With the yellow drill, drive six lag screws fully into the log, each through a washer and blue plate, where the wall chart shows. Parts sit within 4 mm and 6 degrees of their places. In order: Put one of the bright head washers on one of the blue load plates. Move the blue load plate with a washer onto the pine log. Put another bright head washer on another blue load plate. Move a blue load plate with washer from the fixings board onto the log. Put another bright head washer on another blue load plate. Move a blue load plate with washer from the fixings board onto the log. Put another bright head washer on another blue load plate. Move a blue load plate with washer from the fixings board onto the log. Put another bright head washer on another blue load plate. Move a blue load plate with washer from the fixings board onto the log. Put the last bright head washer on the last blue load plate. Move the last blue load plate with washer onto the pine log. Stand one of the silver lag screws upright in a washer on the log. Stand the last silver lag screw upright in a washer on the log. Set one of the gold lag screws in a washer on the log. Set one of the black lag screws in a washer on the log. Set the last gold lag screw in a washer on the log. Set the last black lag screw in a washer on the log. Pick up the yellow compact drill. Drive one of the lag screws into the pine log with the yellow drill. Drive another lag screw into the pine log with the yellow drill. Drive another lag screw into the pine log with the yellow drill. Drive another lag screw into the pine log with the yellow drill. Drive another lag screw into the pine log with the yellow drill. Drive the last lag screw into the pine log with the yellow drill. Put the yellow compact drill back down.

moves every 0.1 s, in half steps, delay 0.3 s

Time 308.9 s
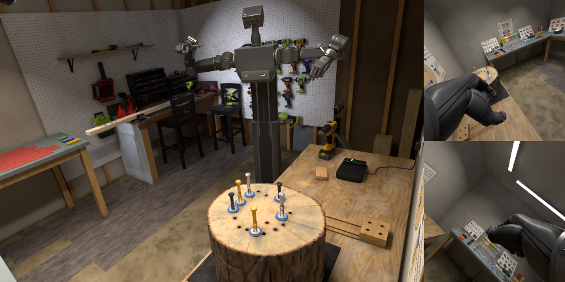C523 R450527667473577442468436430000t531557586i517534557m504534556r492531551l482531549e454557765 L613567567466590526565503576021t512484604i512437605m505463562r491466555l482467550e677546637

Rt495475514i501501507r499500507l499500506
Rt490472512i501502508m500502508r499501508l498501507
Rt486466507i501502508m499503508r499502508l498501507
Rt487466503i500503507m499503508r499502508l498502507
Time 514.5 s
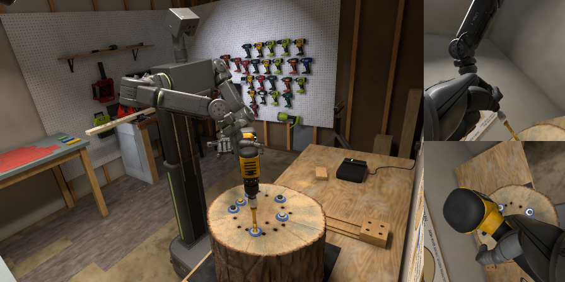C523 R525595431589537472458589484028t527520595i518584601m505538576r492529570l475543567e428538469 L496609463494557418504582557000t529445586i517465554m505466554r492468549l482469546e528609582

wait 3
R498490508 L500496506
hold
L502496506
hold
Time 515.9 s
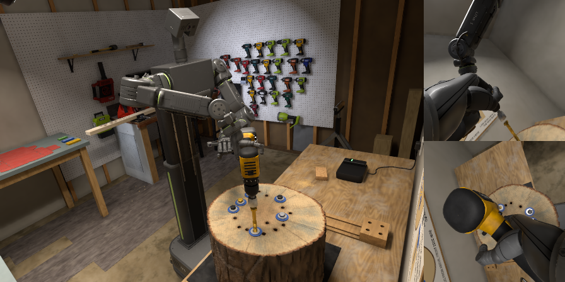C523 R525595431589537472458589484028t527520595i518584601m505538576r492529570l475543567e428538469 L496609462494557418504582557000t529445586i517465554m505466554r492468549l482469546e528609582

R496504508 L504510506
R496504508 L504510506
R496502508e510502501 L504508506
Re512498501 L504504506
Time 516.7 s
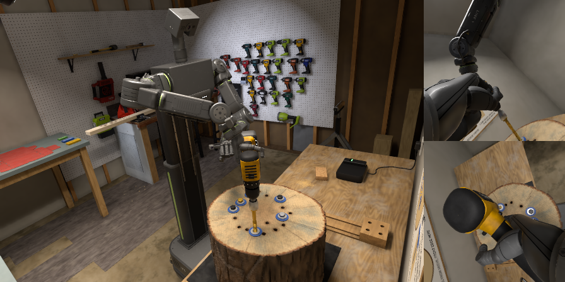C523 R526598431589536471458589484028t527520595i518584601m505538576r492529570l475543567e429539469 L497613463494557418504582557000t529445586i517465554m505466554r492468549l482469546e526611583

Rt499545484i500451477m500496479r500503479l507489478
Rt501541487i499449447m500496476r499504479l507489475
R493492512t501545484i499461444m500497475r499505477l507489473
R493492512t499550480i498480455m500498473r499505475l507490471
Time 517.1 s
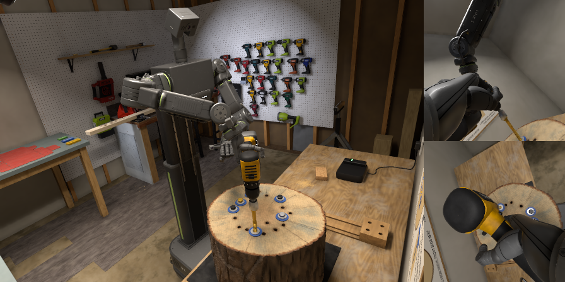C523 R526598431588536471458589484025t528519595i518576600m505538576r492529570l475542567e429539469 L498613463494557418504582557000t529445586i517465554m505466554r492468549l482468545e526611583

R493492512504498504500t496551479m499499472r499505474l507491470 Ll500501501
R493492512m499499471l507492470
Rt495548480m499499470r499505473l506493470
R493494512t496546480m499499469r499505472
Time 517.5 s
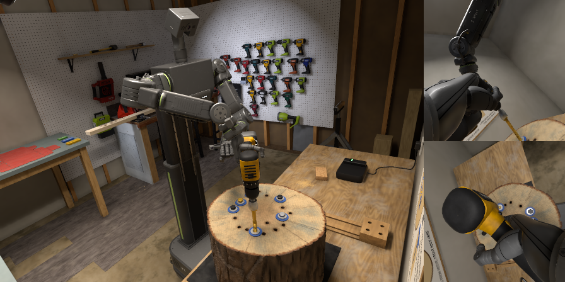C523 R526599432588537471458589484014t531520595i519557585m505537575r492530570l475542567e429539469 L498613463494557418504582557000t529445586i517465554m505466554r492468549l482468546e526611583

Rt495546478m499499468 Le523482487
Rt496543480i496481457r499505471 Le541468478
R493492510t496545478r499505470 Le558452471
Rt496543478 Ll500499500e564442466
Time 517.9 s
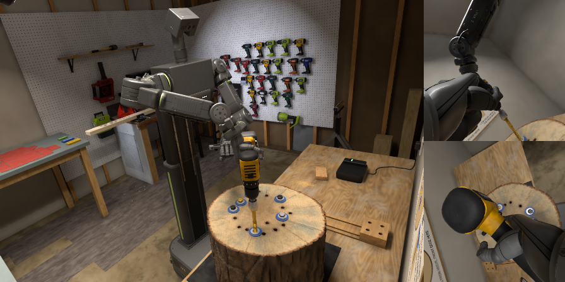C523 R525599432588537471458589484009t529525594i519557585m504537575r492529569l475542567e429539469 L498613463495557418504582557000t529445586i517465554m505466554r492468549l482469546e526611584

Rt498542479m498500467r499505469l507493470 Le562434464
R493496510t498540481 L502500506l500499499
R494500508t498542478i495482457 L502504506e521470481
R494504508t497542478 L502506506
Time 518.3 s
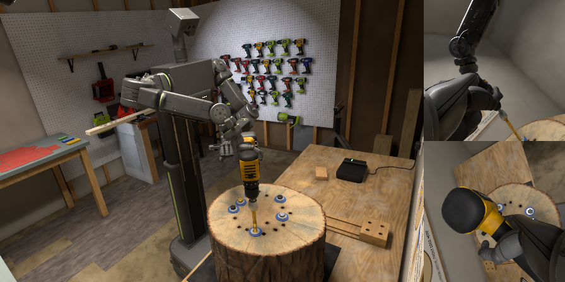C523 R525599432588537471458589484006t528528594i520557585m504537575r492529569l475542567e429539469 L497613463495557418504582557000t529445586i517465554m505466554r492468549l482468546e536603579

R494506506t497540480 L502504506
R494508506 Ll500501500
R492514504
R492518500t498541480m499500467
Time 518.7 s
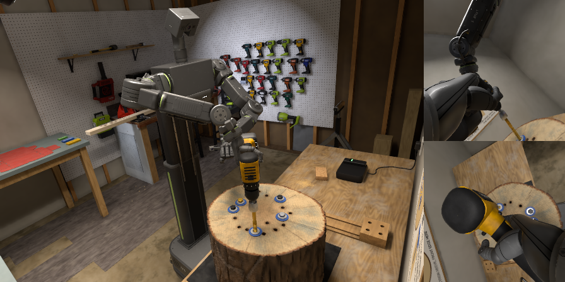C523 R526600432588536471458589484006t528528593i520557585m504537575r492529569l475542567e429540469 L498614463495557418504582557000t529445586i517465554m505466554r492468549l482468545e538600578

R492524498t496542479i494482458 L500500500
R492526496t497541479 L502504498l500500501
R490526493t497541480r499507468 L500506496
R491528491 L500508494
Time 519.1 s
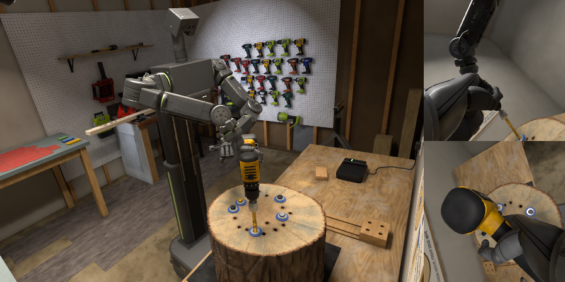C523 R526601433588537470457589482006t529527594i520556585m504536575r492529569l475542567e430540469 L498614464494557418504582557000t529445586i517465554m505466554r492468549l482469545e538600577

R491528491t498541480 L500508494
R491530491t498543478r499505469 L498508492
Rt498541481r499507469 L498508494
R489528491t498543478m500501467r499505469 L498508494
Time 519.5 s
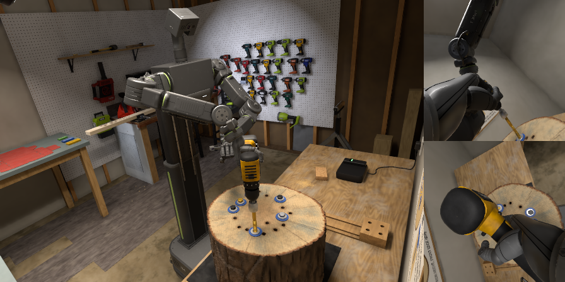C523 R526602433587538470456588482006t528527594i520556585m504536574r492529569l475542567e431541469 L498615464494557418504582557000t529445586i517465554m505466554r492468549l482469546e537600577

R489528489t498543479r499507469 L500508494
R489528489t498542479r499505469 L500508494
R489530489r499506470 L500510492
R489530491t498541480r499507469 L500512494
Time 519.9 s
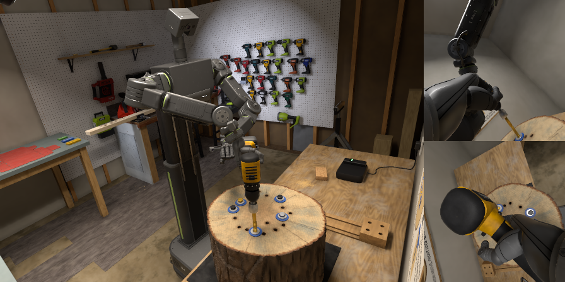C523 R526603433587539470455587481006t528526594i520555585m504536574r492529569l475542567e432541469 L498616464494557418504582557000t529445586i517465554m505466554r492468549l482469546e537601578

R489530491t497543478r499505470 L500514494
R489530491t497543479r499507469 L502516494
R488526493t497541481r499505469 L502516494l500499500
R488524493t498542479r499507469 L504516494
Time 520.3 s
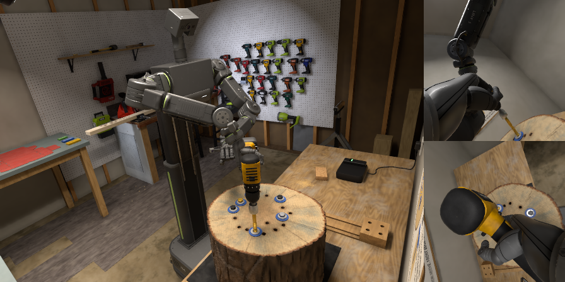C523 R526604433587539471455587481006t528527593i520555585m504536574r492529569l475542567e432542469 L497618464495557418504582557000t529445586i517465554m505466554r492468549l482469546e536602578

R488520495t499542479r499505469 L504518496
R488518495t498541480i494483457m499501467r499507469 L506518496
R488516497 L508518496
R490512497t497544477 L510516499l500501500
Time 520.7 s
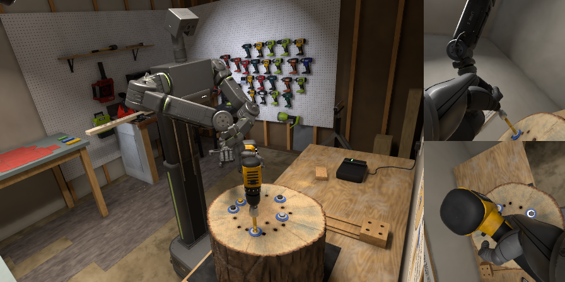C523 R526607433588539473455587481006t528527594i520555585m504536575r492529569l475542567e433543469 L497620464496557418505582557000t529445586i517465554m505466554r492468549l482468546e535603578

R490510497t497543478i495483457 L510516499
R490508497t497543479 L512516499
R490504499t499543478l508492471 L514516501
R490502499l507492471 L516514501
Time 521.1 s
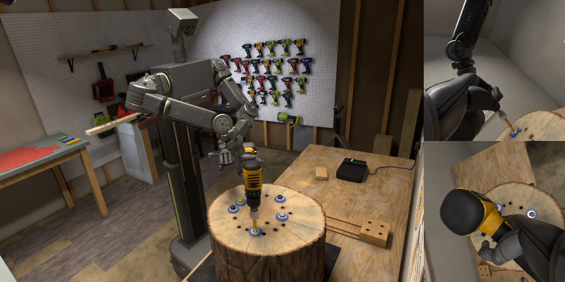C523 R526609433588539475455587480006t527527594i520555586m504536575r492529569l474543567e433544469 L496623463497557418506582557000t529445586i517465554m505466554r492468549l482468546e533604578

Rt499543477 L516510501l499500500
R490496499t499542479 L518508501
R490494499t499541480 L518506503
R490492499 L520504503
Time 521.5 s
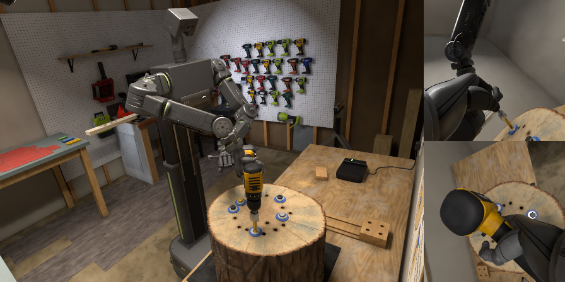C523 R526611433589539476456587479006t527527594i520555586m504536575r492529569l474543567e433545469 L495625463499557418507582557000t529445586i517465554m505466554r492468549l482469546e532605578

R490492499 L520504503
R490492497t497544479l506491471 L522504503
R492494502t497543478m500501467r499506470 L512502505
R490494503r500505469e496498500 L510500507
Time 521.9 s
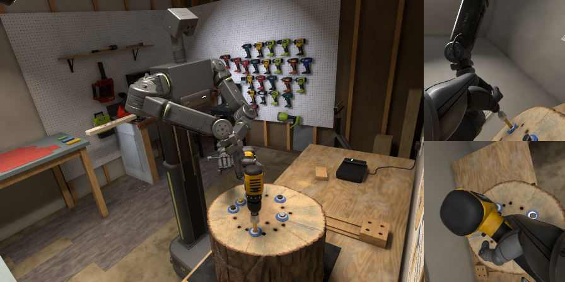C523 R525613433589539476456588480006t528527594i520555585m504536575r492529569l475542567e433546469 L496626463500558418506581558000t529445586i517465554m505466554r492468549l482469546e531605579

R488492501t500543478e494498500 L514500507
R492494504t500541480e498500500 L509500509
R490496505t499541480r499507468e496500500 L507500508
R490496503t499543478i495483457r499505469e498502500 L510500507
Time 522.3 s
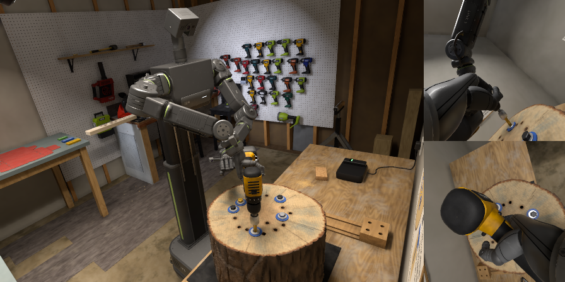C523 R526613433589539474456588482006t526527594i520556585m504536575r492529569l475543567e433546469 L496628462497558418505582557000t529445586i517465554m505466554r492468549l482469546e531606579

Rt498543479r499507469e498500500 L512500507
R490496503l507491471 L514500507l499500501
R492494502t499541480m499501467r499507468l506492471 L515500509
R492498504r499505469l507492471 L512502507
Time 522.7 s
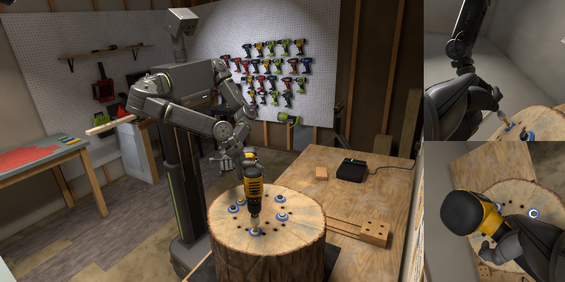C523 R526615433589539476456588481006t527527594i520556586m505536575r492529569l475543567e433546469 L496629462497558418506582557000t529445586i517465554m505466554r492468549l482469545e530606579

R490496501r499506468 L512502507l499500500
R488494501l507490471
R490494501l506492470 L520500507l499500500
R490494501t498544478r499505469 L516500507
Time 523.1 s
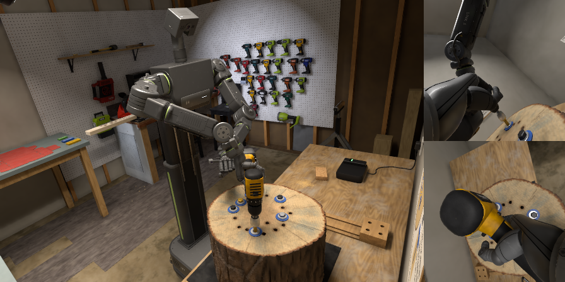C523 R526615433589540477456588481007t527526594i520556586m504536575r492529569l474543567e433546469 L495629462497558418506582557000t529445586i517465554m505466554r492468549l482468546e529606579

R492494504t498543478r499507468 L507502508
R488494501t499542480l507491471 L516500507l500500501
R490496503t499541481r499505469l506491470 L513500509l500501500
R490496503r499507469l507492471 L516500507l500501500
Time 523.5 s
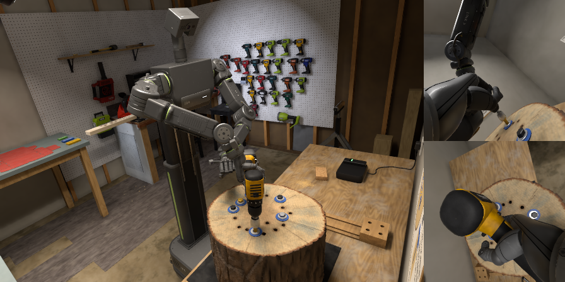C523 R526616433589539476456588481007t527526594i520555586m504536575r492529569l475543567e434547469 L496630462497558418506582557000t529445586i517465554m505466554r492468549l481468546e529606579

R490494501 L518500507l499500500
R490494499l507490471 L522500507l499500500
R492494502t498542479r499505469l506492470 L514500507
R492494504t498542480r499507468 L510500507
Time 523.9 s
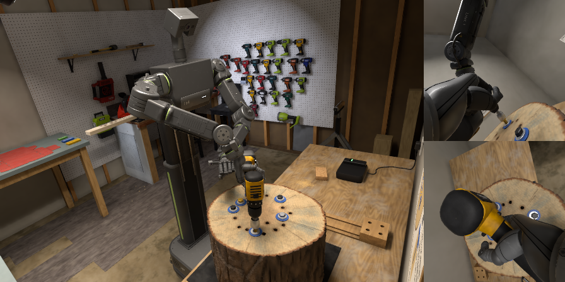C523 R525618433589540477456588481007t528526595i520555585m504536575r492529569l475542567e434548469 L496632462498558418506582557000t529445586i517465554m505466554r492468549l482469546e528607579

R488494501 L516500507l499500500
R488494501t497543480r499505469l507491471 L516500507
R490494501t498542481r499507468
Rr499505469 L522498507
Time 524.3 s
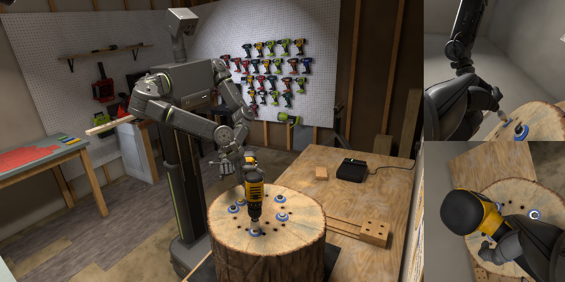C523 R526619433589540476456588481007t528526594i520555585m504536575r492529569l475543567e434548469 L496633462498558418506582557000t529445586i517465554m505466554r492468549l482469546e528607579

Rt499544477 L523498509
R492490500t497544479r499507468
Rr499505469 L516496507l499499501
Rt498543479r499507468
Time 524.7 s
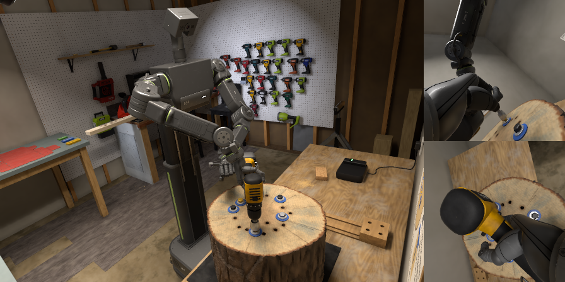C523 R526620433589540477456588481007t527526595i520555586m504536575r492529569l475543567e435549469 L495633462498558418506582558000t529445586i517465554m505466554r492468549l482469546e528607579

Rt500543479
R490490505r499505469
Rr499507468
Rt498544477r499505469l507490471 Ll500501500
